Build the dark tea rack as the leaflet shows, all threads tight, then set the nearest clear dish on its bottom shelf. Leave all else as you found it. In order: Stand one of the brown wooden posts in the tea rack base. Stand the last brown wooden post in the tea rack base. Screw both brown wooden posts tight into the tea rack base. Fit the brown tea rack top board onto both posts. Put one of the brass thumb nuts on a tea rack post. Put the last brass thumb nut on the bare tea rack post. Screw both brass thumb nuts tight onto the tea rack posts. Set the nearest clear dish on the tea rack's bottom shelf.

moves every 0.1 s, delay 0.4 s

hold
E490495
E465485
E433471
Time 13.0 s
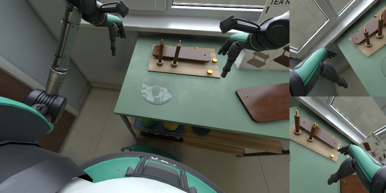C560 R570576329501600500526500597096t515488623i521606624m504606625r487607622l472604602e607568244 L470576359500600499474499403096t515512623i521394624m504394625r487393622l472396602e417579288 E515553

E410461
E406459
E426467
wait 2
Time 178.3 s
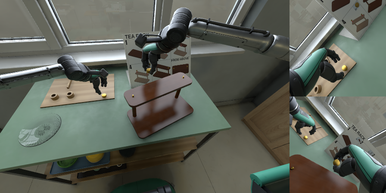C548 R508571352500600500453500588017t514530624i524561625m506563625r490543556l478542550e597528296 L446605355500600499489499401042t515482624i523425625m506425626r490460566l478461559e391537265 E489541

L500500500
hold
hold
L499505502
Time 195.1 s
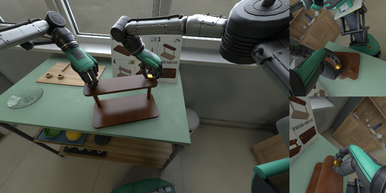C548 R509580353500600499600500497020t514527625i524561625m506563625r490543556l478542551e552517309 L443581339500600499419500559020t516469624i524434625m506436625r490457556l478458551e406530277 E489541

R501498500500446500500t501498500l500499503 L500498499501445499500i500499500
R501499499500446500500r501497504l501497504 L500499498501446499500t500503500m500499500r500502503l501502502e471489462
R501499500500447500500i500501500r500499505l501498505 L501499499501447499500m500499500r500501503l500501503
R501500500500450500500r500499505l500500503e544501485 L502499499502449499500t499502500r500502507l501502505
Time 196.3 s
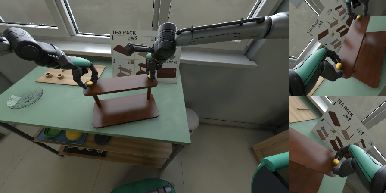C548 R509579352501600500480501598032t515523625i524570625m506570625r490540565l478539558e591511297 L444580338499600499461499408031t515476624i524430625m507430625r490459564l478460557e382517250 E489541

R500500501499459501500e500527506 L500501500500458501500
R500500501499456501500e495536510 L500500501500456500500
R501501501499452500500 L501500501500451500500e535493533
R500501501499448500500 L501500500499447500500e539494533
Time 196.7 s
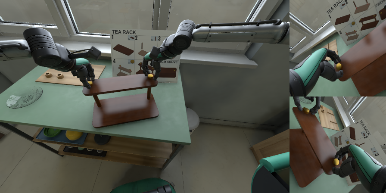C548 R510579352501600500428501569032t515523625i524570625m506570625r490540566l479539559e598515293 L444579338500600500520500402031t515476624i524430625m507430625r490459566l478460559e387515256 E489541

R499500500499445501500 L501500500499445501500
R499501500499444501500 L500501499499445500500e540501527
R498500500499445500500 L501501499499445500500e544492522
R498500499499449499500 L500500500499449500500e543488518
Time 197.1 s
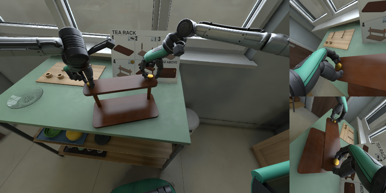C548 R510579352501600500401501514032t515523625i524570625m506570625r490540566l479539560e596527297 L444580339500600501574500432031t515476624i524429625m507430625r490460566l479460560e397513268 E489541

R499499499500459499500 L501499500499459500500e534490511
R500499499500472499500 L501498499499472500500
R500499499500486499500 L501499499499486500500
R500500499
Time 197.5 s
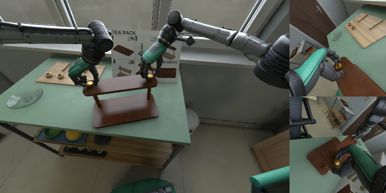C548 R510579353500600500419500441032t515523625i524570625m506570625r490540566l479539560e579531306 L444580339500600501600500503031t515476624i524429625m507430625r490460566l479460560e413512278 E489541

hold
R500500500500500499500
hold
hold
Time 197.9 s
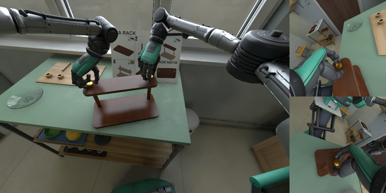C548 R509579353500600499451499413032t515523625i524570625m506570625r490540566l479539560e565531310 L444580339499600500590501544031t515476624i524429625m507430625r490460566l479460560e423510282 E489541

Rt500505500i500495500m500496500 L499499498501500500500t500497500i500504500m500504500
Rt500506500m500495500 L499499497i500505500
R499499500501500500500i500495500m500495500 L499499497501500499500t500497500i500505500m500504500
Rt500501500i500499500m500499500 L499500497t500497500i500505500m500505500
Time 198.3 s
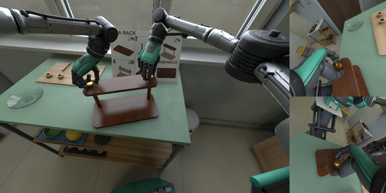C548 R509580353500600499451500413032t515523625i524570625m506570625r490540566l479539560e564531310 L444580339499600499590501544031t515476624i524429625m507430625r490460566l479460560e423511282 E489541

Rt500505499i499497499m500498499r500500499l500500499
Rt501510497i499495498m500496498r500500497l500500497 Lt500497500
Rt501512496i499494498m500495498l501500497 Lt500498500m500500499
R499499500500502501500t501511497r500500497 L500499500500502500500t501493499i499504499m500502499r500499498l500500498
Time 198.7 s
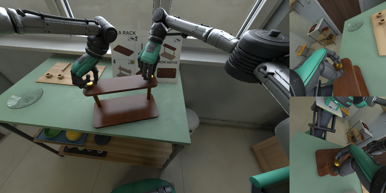C548 R509580353501600500451500413022t515528625i524566626m506566625r490540566l479539560e564531310 L444580338500600501590500544025t515473624i524434625m506434625r490460566l479460560e422510282 E489541

R499499500500511501500i499493498m500494498r500500497l501501498 L500499500500511500500t501488497i499507498m499505498r500500497
R500499500500522500500l500500498e524497495 L500499499500522500500t501488496l500500497
R501499499500537500500t501511497r500500497l500500498 L500499499500536501500t501487496i499509497m500506498r500500497e484485487
R501499499500548500500i499494499r500500497l500500498 L500499499500548501500r500500497l501500498
